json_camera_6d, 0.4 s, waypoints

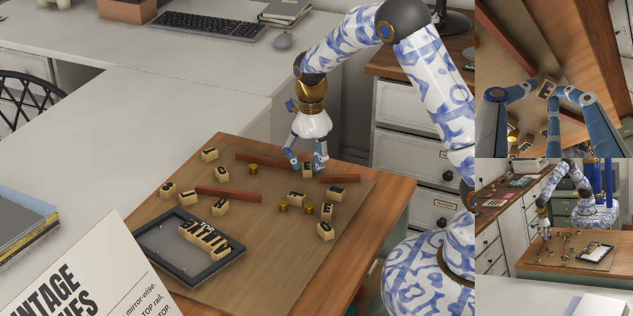R 178 13 1725, 8 83 55, 100 -7 -5, 25, tips 0 -38 147, 10 6 147, -10 6 147. Base. Camera 988, -5 -84 -54
{"arm": {"position": [0.178, 0.013, 1.725], "rotation": [0.002, -0.553, 0.833, 0.997, -0.067, -0.047], "gripper": 0.025, "thumb": [0.000, -0.038, 0.147], "index": [0.010, 0.006, 0.147], "middle": [-0.010, 0.006, 0.147]}, "base": [0.000, 0.000, 0.000]}

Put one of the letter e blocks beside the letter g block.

{"arm": {"position": [0.176, 0.018, 1.728], "rotation": [0.002, -0.553, 0.833, 0.997, -0.068, -0.048], "gripper": 0.025, "thumb": [0.000, -0.038, 0.147], "index": [0.010, 0.006, 0.147], "middle": [-0.009, 0.007, 0.147]}, "base": [0.000, 0.000, 0.000]}
